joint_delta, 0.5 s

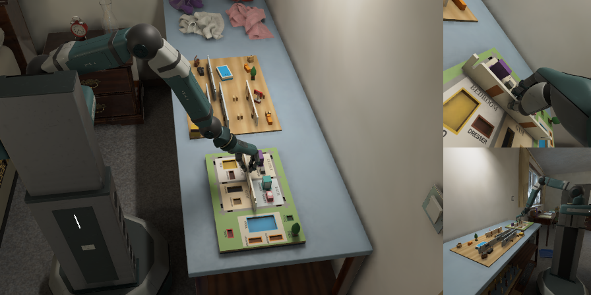R joints 103 61 95 -19 -16, -76 -610 66, -19 -8 -98, -1 -100 8, 1, tips 16 38 125, 24 54 126, 7 54 126. Torso joints 758. Base. Camera -1049 -376 1214, 68 -10 -72, -14 -99 0

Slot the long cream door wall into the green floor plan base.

R500500500500500514t500494500i500508500m500506500 B500500500
